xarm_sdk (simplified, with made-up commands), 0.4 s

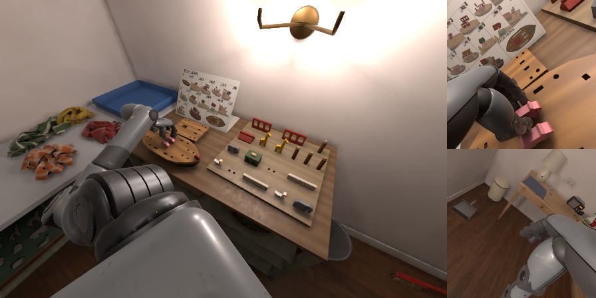R 421 -437 341, 0 0 -100, 36 -93 0, 96, tips 17 -13 122, 29 106 123, 6 107 125, -18 107 121. L 253 692 91, -1 1 -100, -95 -32 0, 18, tips 16 -29 123, 25 -64 125, 6 -64 125, -13 -41 63. Base. Head 52 46. Camera 100 63 613, 43 55 -72, 78 -62 0
right.set_servo_cartesian([421.0, -437.1, 341.0, -179.8, 0.0, 21.3])
right.set_gripper_position(850)
right.move_thumb(16.9, -12.6, 122.0)
right.move_index(29.1, 106.0, 123.5)
right.move_middle(5.6, 106.9, 124.6)
right.move_ring(-18.0, 106.8, 121.1)
left.set_servo_cartesian([252.7, 692.2, 90.9, 179.8, 0.5, -71.2])
left.set_gripper_position(163)
left.move_thumb(16.4, -29.0, 122.9)
left.move_index(25.0, -63.9, 124.6)
left.move_middle(5.6, -63.9, 124.5)
left.move_ring(-13.2, -40.9, 63.2)
base.move(0.0, 0.0, 0.0)
head.move(51.5, 45.8)

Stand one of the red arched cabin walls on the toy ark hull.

right.set_servo_cartesian([421.2, -437.3, 340.9, -179.8, 0.0, 21.3])
right.move_thumb(16.8, -12.6, 122.0)
left.set_servo_cartesian([260.9, 689.7, 121.6, 179.8, 0.5, -71.2])
left.set_gripper_position(204)
left.move_thumb(16.4, -26.0, 123.9)
left.move_index(25.1, -67.6, 124.6)
left.move_middle(5.6, -67.9, 124.5)
left.move_ring(-13.4, -40.7, 65.1)
